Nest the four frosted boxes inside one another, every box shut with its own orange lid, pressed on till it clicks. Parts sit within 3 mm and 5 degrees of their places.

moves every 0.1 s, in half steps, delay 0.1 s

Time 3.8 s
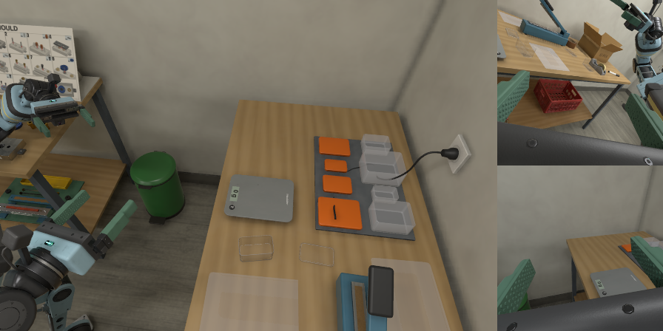C549 R428618333538508592591476465110e408656218 L367650414569507428433470432110e264687458

hold
R500496500 L500496500
R499484498e496482498 L499484498e506494498
R497468497e493466495 L499468498e510484494
R497454497502500499500e489448493 L499454498e510472494
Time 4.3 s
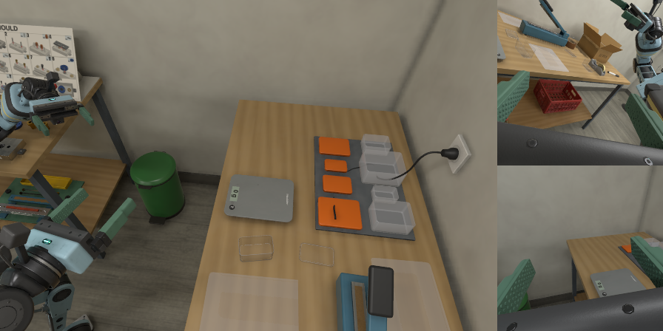C549 R428615333537508592591476465110e408654217 L366647414569508428433470432110e265687458

R499446498e485436492 L500448500502500499500e512466495
R500450500e486438493 L500448500e510464497
R500456500e491446495 L500456500e506466495
R500458500e491448495 L500458500e503466495
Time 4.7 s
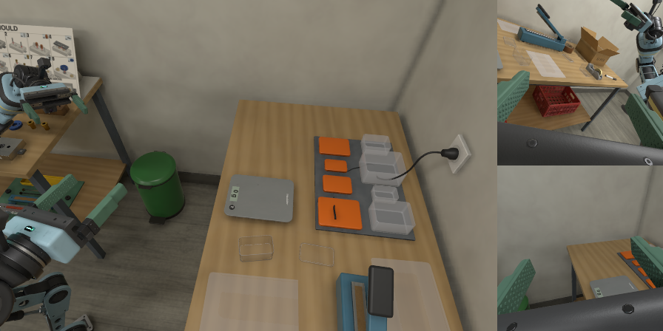C549 R428604333538507592591476465110e405641216 L366636414569508428433471432110e267680457

R500456500e491446495 L500456500e505462496
R500456500e491446495 L500456500e505462496
R501456502e492448496 L500458500e505464496
R501462502e492452496 L500462500e503466495
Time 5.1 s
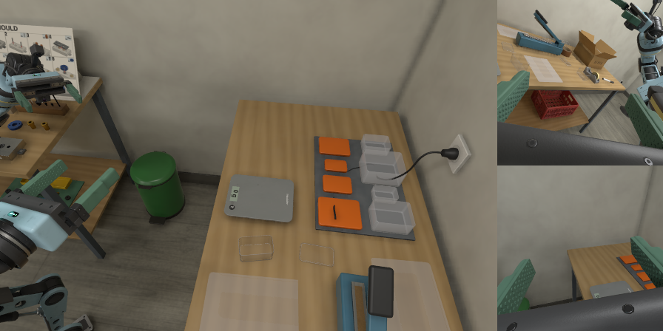C549 R428595333538507592591476465110e403630214 L366627414569508428433471432110e268672456

R501466502e493454495 L501466502e503468495
R501472502e497462497 L501472502498500501500e501472492
R503486500498500501500e502476499 L501486502e499484493
R501498502 Le502496496
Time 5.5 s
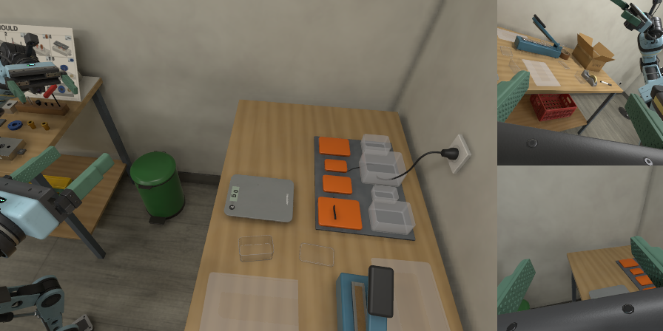C549 R428588333538507592591476465110e401620214 L366620414569507428433470432110e269665454

R501502502
L500498500
hold
hold
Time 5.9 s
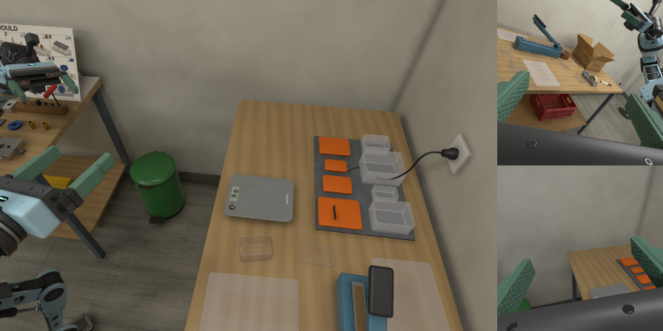C549 R428588333537508592591476465110e401619214 L366620414569507428433470432110e269665454

B502500498
B508501493
B516502486
B524503478
B533504470
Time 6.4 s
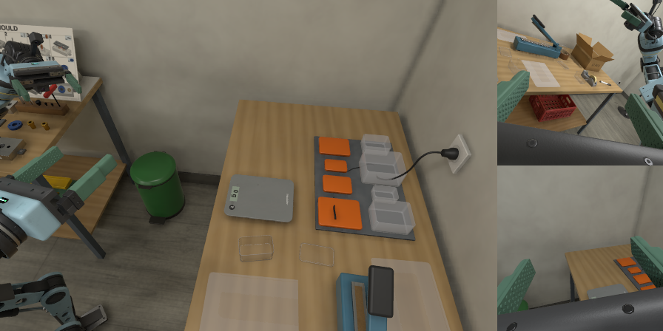C549 R430588332539508592590476463110e401619214 L370620415568507427431470434110e274665457

B541504463
B547504456
B553505451
B558505447
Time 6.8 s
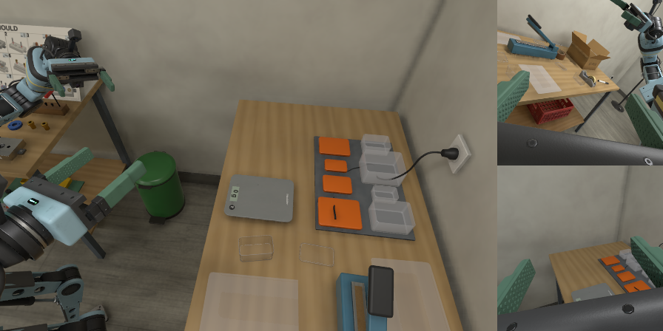C549 R444588330549508587585476454110e402619215 L393620418559507420425470441110e302665470

B563505443
B566505439
B569505437
B570505436
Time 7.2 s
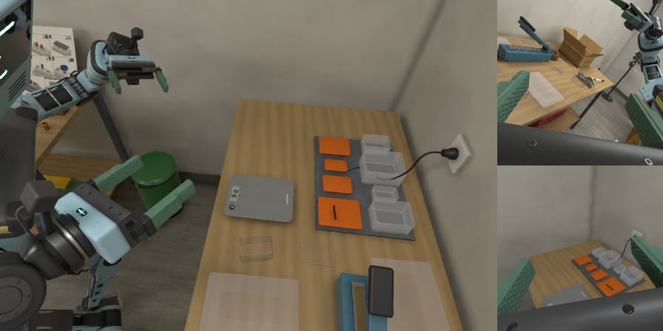C549 R464588322563508577576476440110e403619216 L429620418545507411416470455110e348665485

B570506435
B569506436
B568505438
B565505441
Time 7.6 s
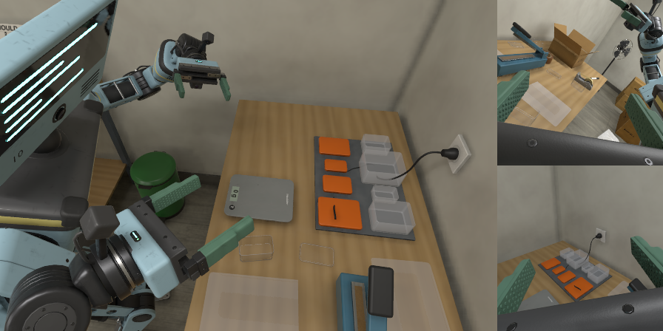C549 R486588310577508563563476426110e405619218 L470620411526507404409470473110e403665492

B561505444
B556505448
B550504454
B544504459
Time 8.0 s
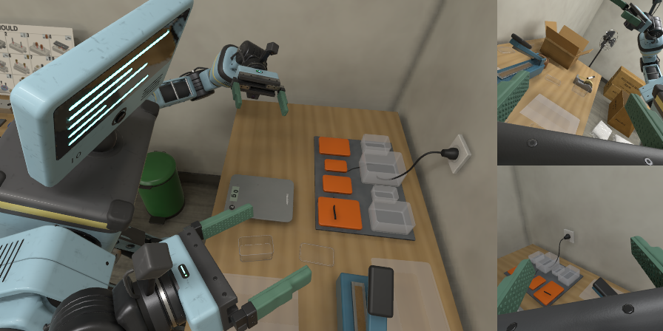C549 R503588296587508549550476417110e407619219 L504620398510507401405470489110e452665489

B537504466
B529503473
B521503481
B513502488
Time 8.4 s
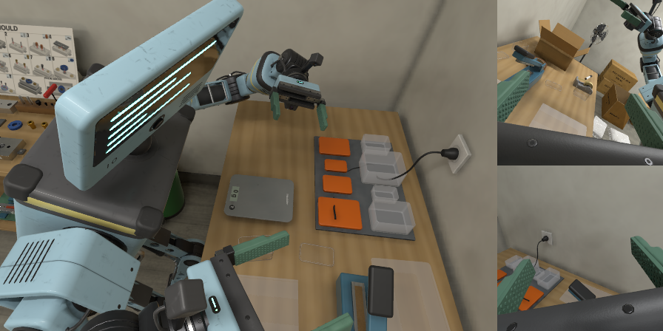C549 R512588285591508540541477412110e408619219 L524620386499507400405470499110e482665483

hold
hold
hold
hold
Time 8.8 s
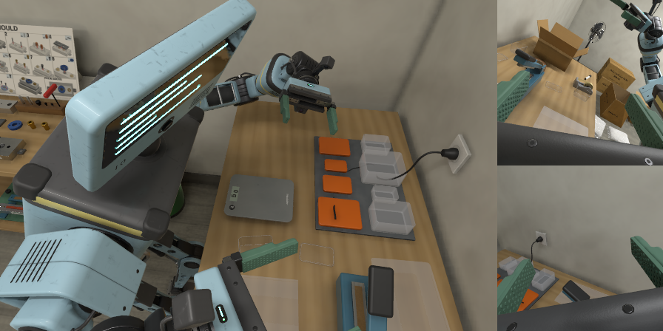C549 R513588283592508538539476411110e409619219 L527620384497507400405470501110e488665482

hold
hold
hold
L501504502500498500460
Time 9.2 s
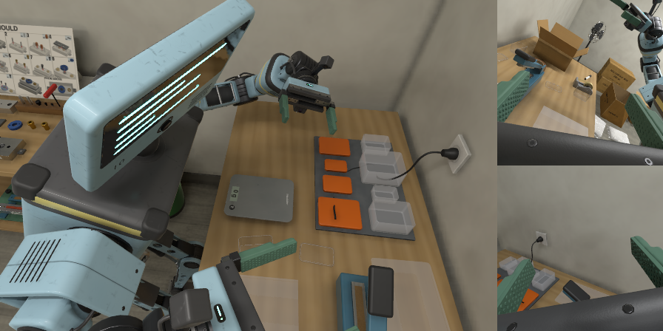C549 R513588283592508538539476411110e409619219 L527620384497507400405470501110e487665482

L514522517507488502460
L528542531513478503460
L535554541515470503500
L537558545517468504500
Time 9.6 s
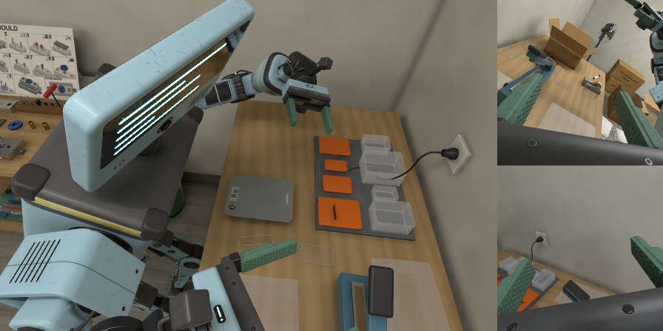C549 R513588283592508538539476411110e409619219 L530625387505512401405469491075e483664486

L537560545518468506500
L539560543517468504500
L539560543517468504500
L538562546518468506500
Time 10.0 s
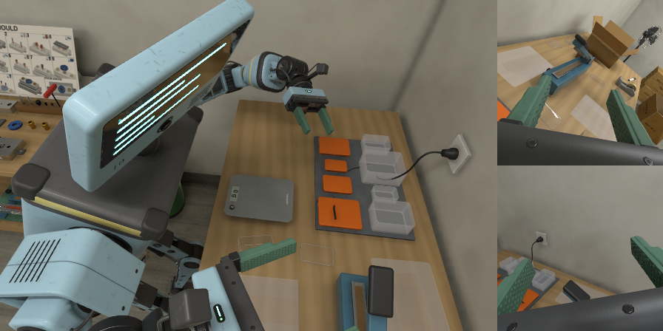C549 R513588283592508538539476411110e409619219 L539637397528525407412469465064e473659495

L537562545517468504500
L537562545517468504500
L537562545518468506500
L536562543519466505500
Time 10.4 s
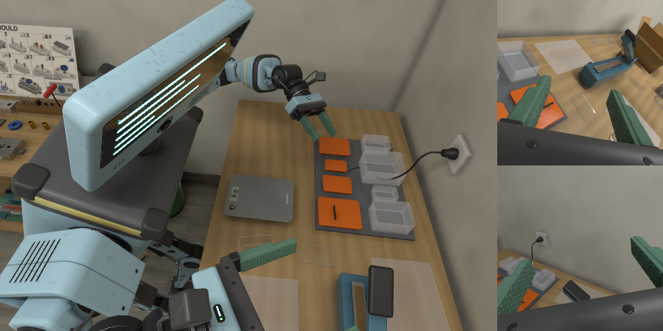C549 R513588283592508538539476411110e409619219 L547651407548537420424472441064e466654499

L536562543518466503500
L534562544517468504500
L534564544517468504500
L535564541517468504500
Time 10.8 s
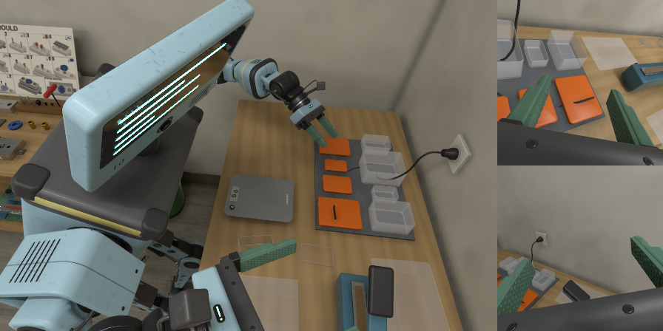C549 R513588283592508538539476411110e409619219 L555664416564548440442479421064e464654501

L535564539518468506500
L535564539518466506500
L532566538518466503500
L531568534518468503500
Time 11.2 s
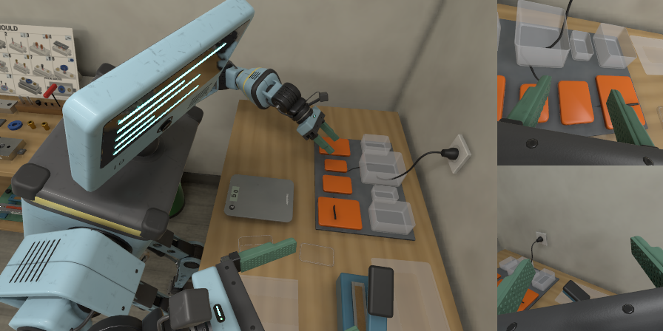C549 R513588283592508538539476411110e409619219 L562678425574557463463488408064e467659498

L530568530517470504500e524538472
L529568525514474504500e522536474
L525560518510484502500e515528480
L519552507e506524485
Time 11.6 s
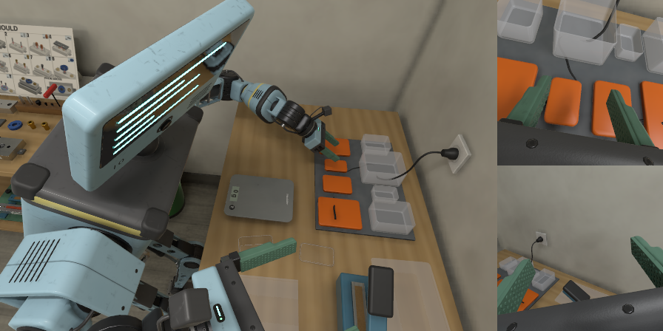C549 R513588283592508538539476411110e409619219 L569693432578562487485499401064e471667492

L511530501500500500500
hold
hold
hold
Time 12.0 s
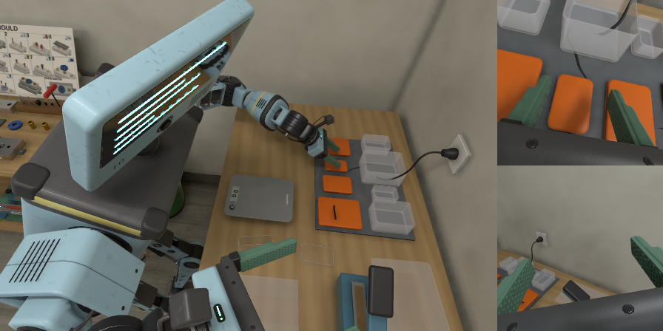C549 R513588283592508538539476411110e409619219 L571700433577562490487500401064e472671490

hold
L501524504
L502548506
L507552502
L513536500
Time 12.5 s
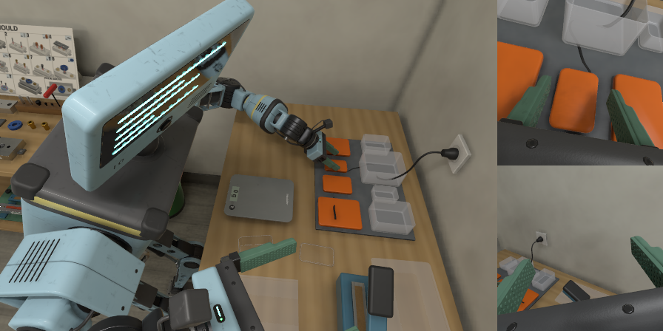C549 R513588283592508538539476411110e409619219 L572707433577563490487500401064e471673490

L509520498
L502506499
hold
hold
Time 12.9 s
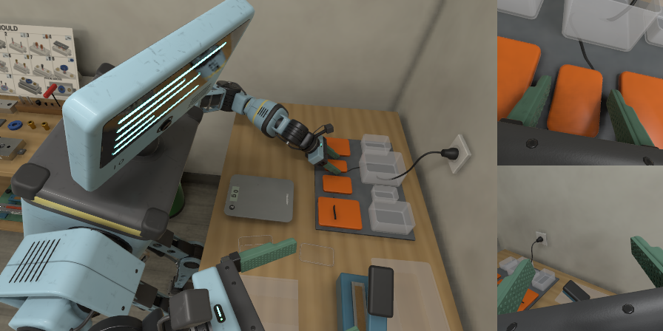C549 R513588283592508538539476411110e409619219 L573710433577562490487500401064e472675488

L500500500500500500478
hold
hold
hold
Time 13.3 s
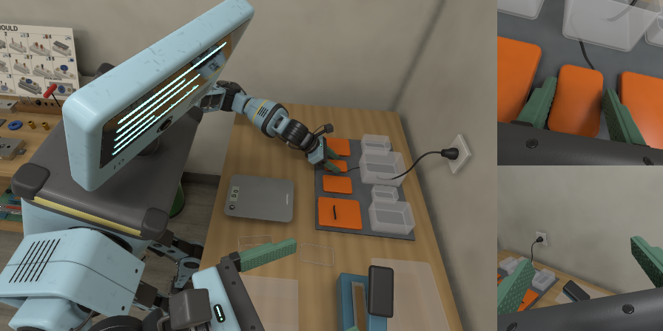C549 R513588283592508538539476411110e409619219 L573710433577562490487500401053e472675488

L500496497
L503480485
L503466466
L508464438
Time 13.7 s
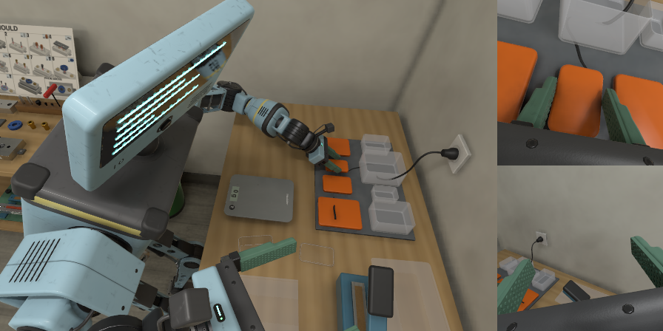C549 R513588283592508538539476411110e409619219 L573707431577562490487500401053e472675488

L515468415e553520448
L527472404e563520432
L538476405e565518422
L556482414e564510415
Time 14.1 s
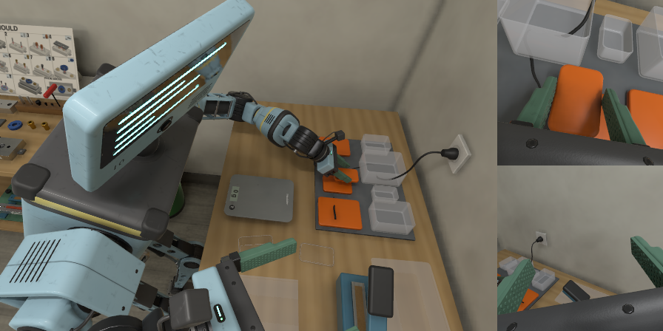C549 R513588283592508538539476411110e409619219 L578701413577563490487500401053e483679477

L568490428e559502417
L570496452e546494433
L559502474
L534502490
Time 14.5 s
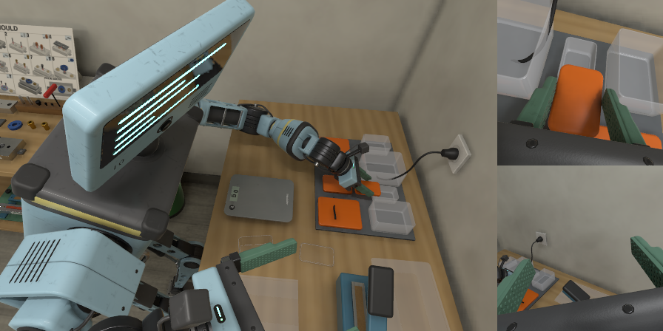C549 R513588283592508538539476411110e409618219 L592699399577563490487500401053e495679460

L512502498
hold
L500500503
hold
hold
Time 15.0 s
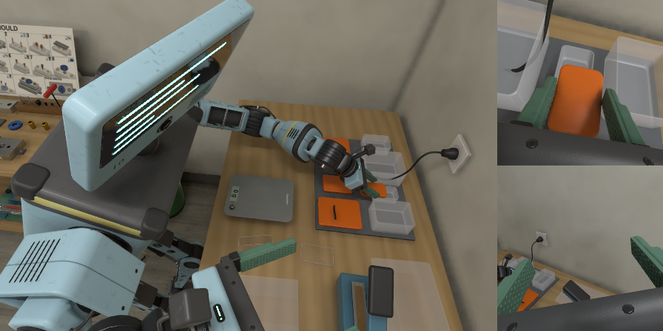C549 R513588283592508538539476411110e409619219 L595699399577562490487500401053e497679457

L520500502
L540500501
L550502500
L547506500
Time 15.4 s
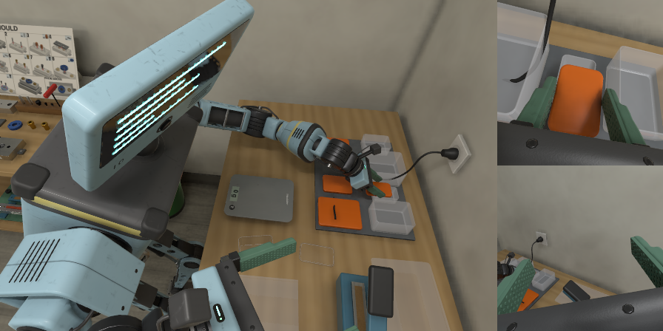C549 R513588283592508538539476411110e409619219 L600700399577563490487500401053e499678455

L534512503
L518516500
L507520499
L500518500
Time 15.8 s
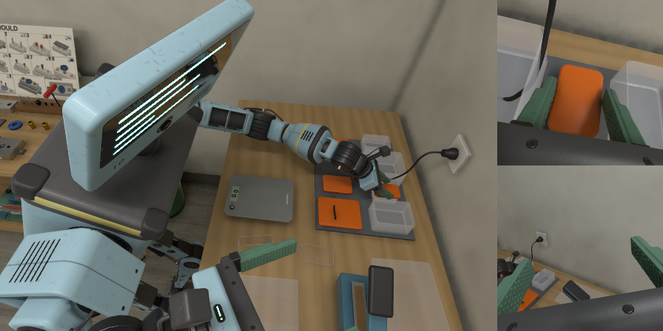C549 R513588283592508538539476411110e409619219 L607702399577563490487500401053e502676450

L498510501
hold
L501504502
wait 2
L500510500500500503500
L500518500501500504500
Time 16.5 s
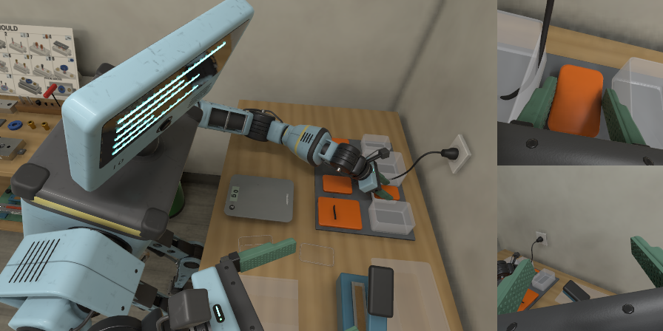C549 R513588283592508538539476411110e409619219 L607704399578562490487500401053e502677449

L501522502502500506500
L501526502
L501526502
hold
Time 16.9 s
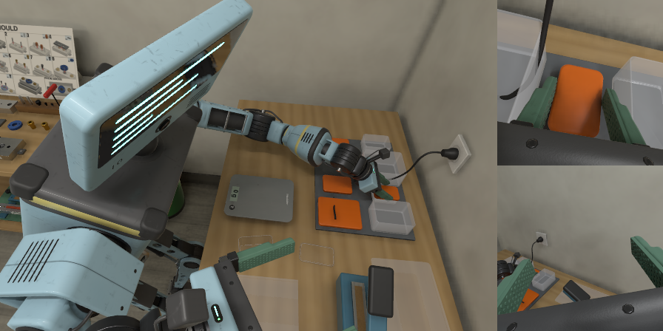C549 R512588283592508538539476411110e409619219 L607704399577563490487500401053e502677449

L500526503501500507500
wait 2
L498506501500500503500
L500482503500500500500
L499456506
L499432508
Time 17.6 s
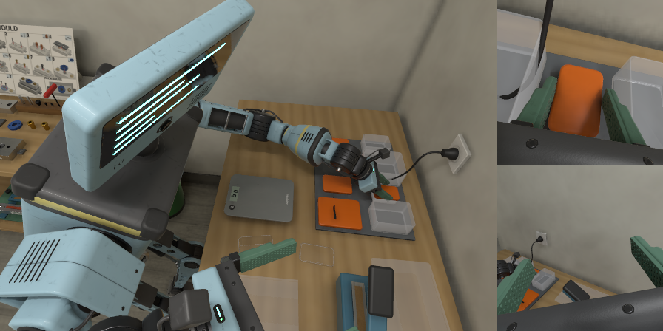C549 R513588283592508538539477411110e409619219 L607703399577563489486500401053e502677449

L497424513
L498424523
L499444540
L498468554
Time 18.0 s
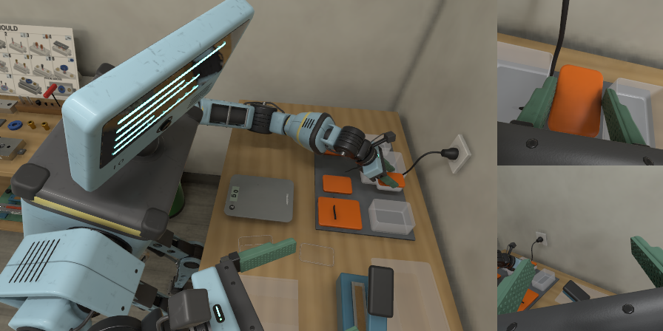C549 R513588283592508538539476411110e409619219 L606688402577563489487500401053e504671453

L496484573
L495490590
L495496598
L495500598
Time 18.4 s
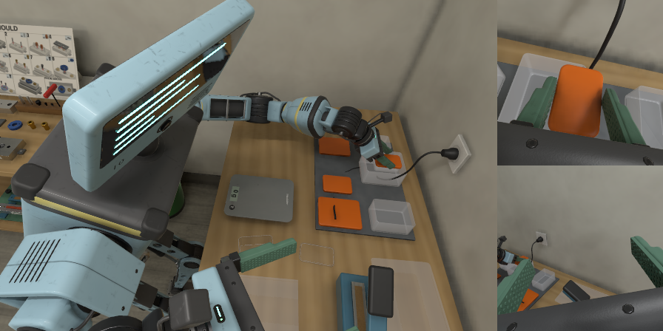C549 R513588283592508538539476411110e409619219 L606683418577563489487500401053e500668463

L495502598
L494506596
L495514588e469488544
L496520576
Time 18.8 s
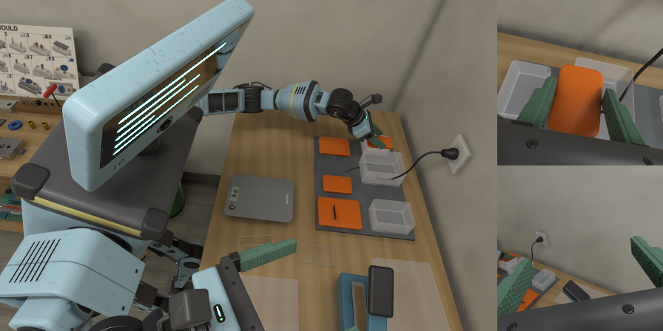C549 R513588283592508538539476411110e409619219 L604683439577563489486500401053e493667474

L498528557
L498536538
L498524520
hold
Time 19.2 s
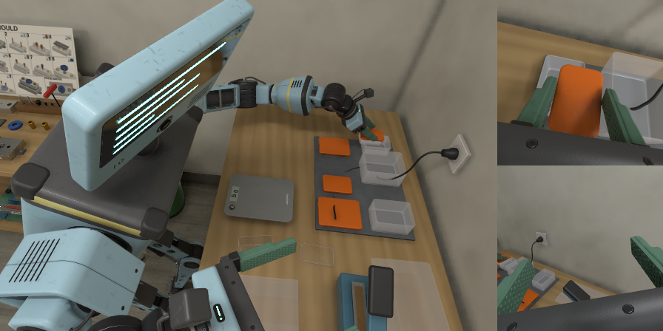C549 R513588283592508538539476411110e409619219 L604689451577563489486500401053e489666479

hold
hold
L518500503
L535500510
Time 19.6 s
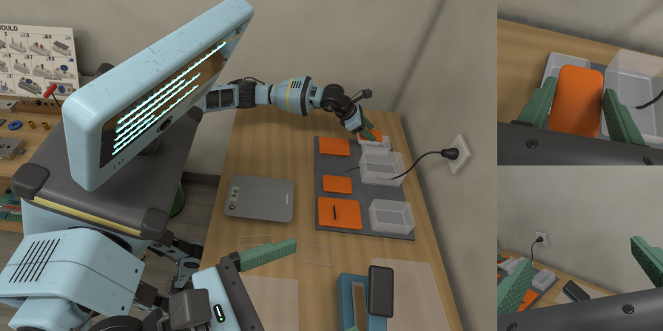C549 R513588283592508538539476411110e409619219 L604690452577563489486500401053e488666480

L543502514
L541504512
L529510507
L514516504
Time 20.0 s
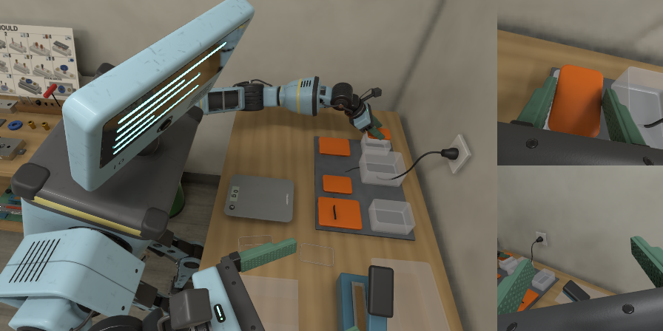C549 R513588283592508538539476411110e409619219 L613691455577563489486500401053e494665474

L505532503
L501544502
L500538500
L500520500
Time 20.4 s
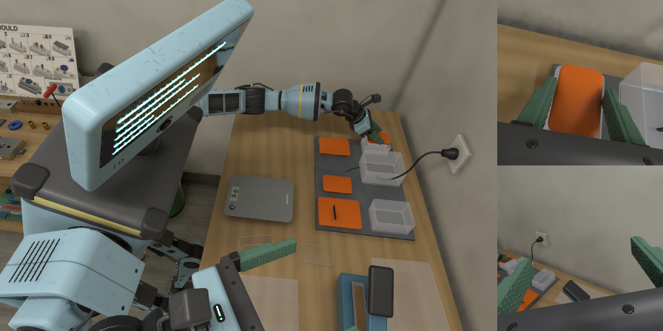C549 R513588283592508538539476411110e409619219 L614698455577563489486500401053e495667471

L500508500
hold
hold
hold
L500500500500500500515
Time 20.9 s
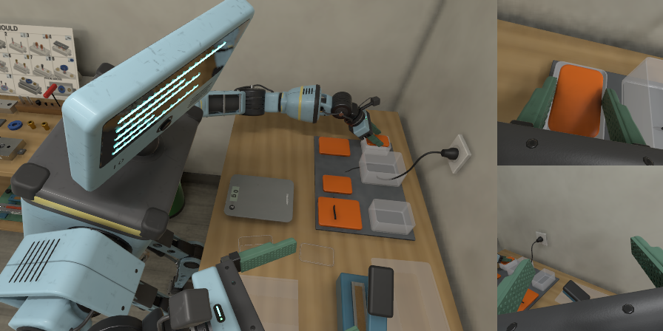C549 R513588283592508538539476411110e409619219 L614700455577563489486500401053e495668470

L500500500500500500505
hold
hold
L500492500
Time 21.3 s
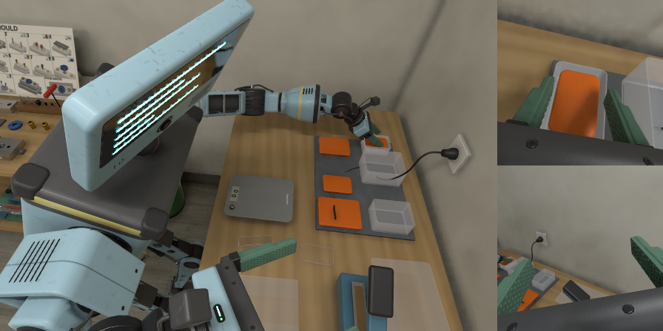C549 R513588283592508538539476411110e409619219 L614700455577563489486500401058e495668470

L500480500
L496472501
L490472501
L484476500500498500524
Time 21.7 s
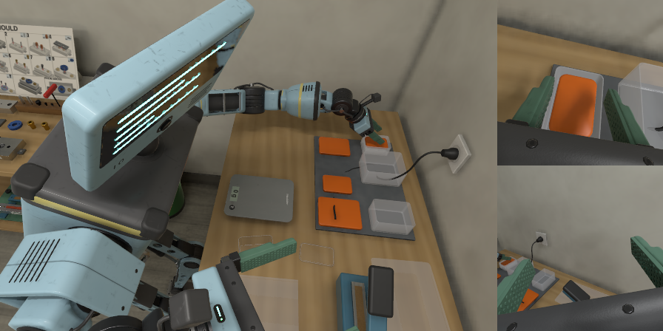C549 R513588283592508538539476411110e409619219 L613696455577563489486500401058e495667471

L478480502
L481486503500500497500
hold
L497500500500500500500
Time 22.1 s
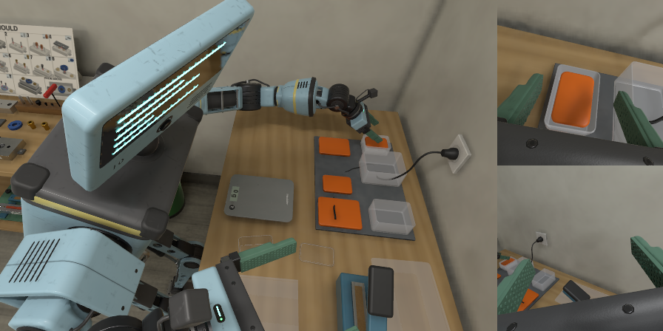C549 R513588283592508538539476411110e409619219 L610692456578562490487500401082e492666476

hold
hold
L500500500
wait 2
L485498482500500503500
L464494463
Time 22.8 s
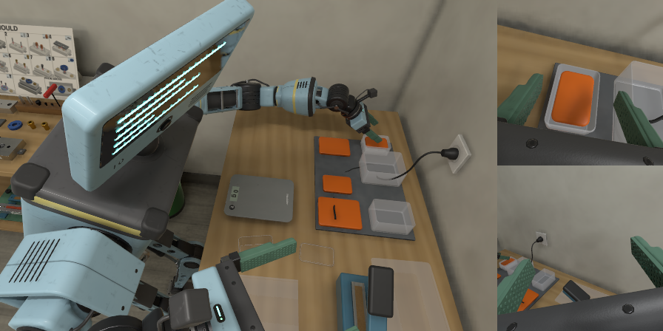C549 R513588283592508538539476411110e409619219 L609692456578562490487500401082e492666476

L448492447501500504500
L440494441501500507500
L436500433501500507500
L434506433501500507500
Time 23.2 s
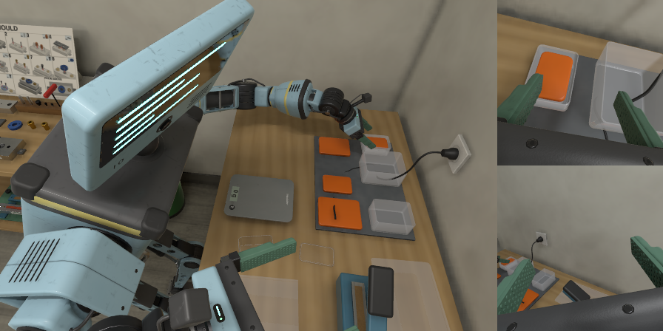C549 R513588283592508538539476411110e409619219 L599690445575565490487500401082e488668479

L434516433
L435524432499502506500
L436530433501502507500
L438532435
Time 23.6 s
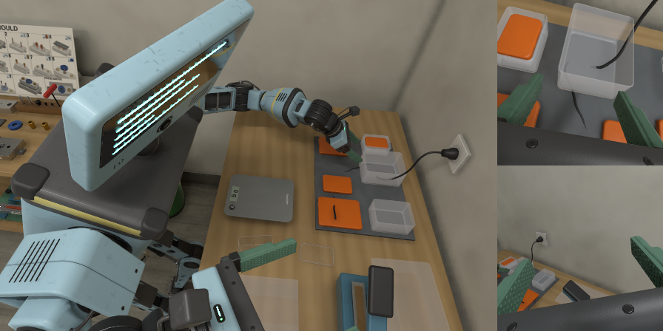C549 R513588283592508538539476411110e409619219 L585693431573568491487500401082e484671481

L439536436500500503500e492522494
L442534439
L451528450
L464522463
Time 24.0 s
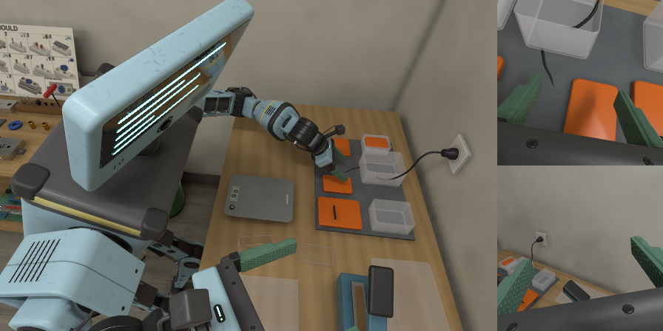C549 R513588283592508538539476411110e409619219 L572700417572569491487500401082e483676479

L479512478
hold
hold
hold
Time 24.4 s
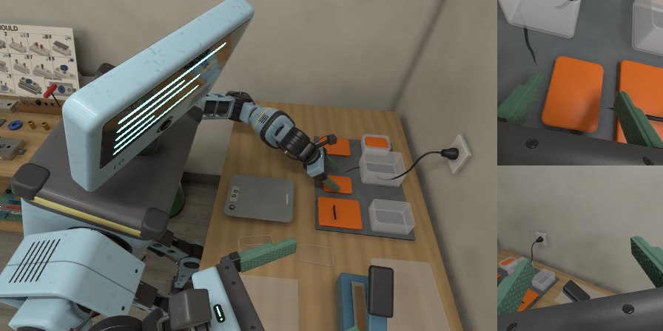C549 R513588283592508538539476411110e409619219 L566703412571569491487500401082e482679478

L510516499
L518530500
L520534499
L517530499
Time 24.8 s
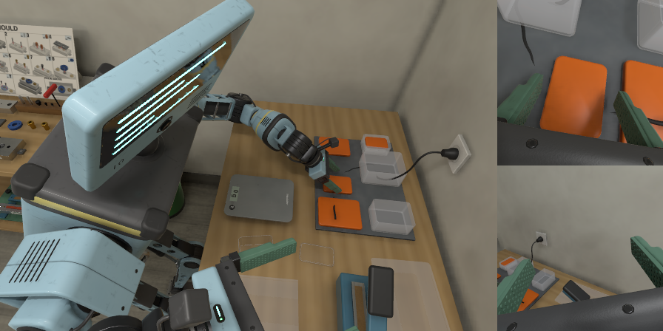C549 R513588283592508538539476411110e409619219 L569707412571570491487500401082e482680477

L507518499
L502506499
L500500500
hold
L500500500500498500478
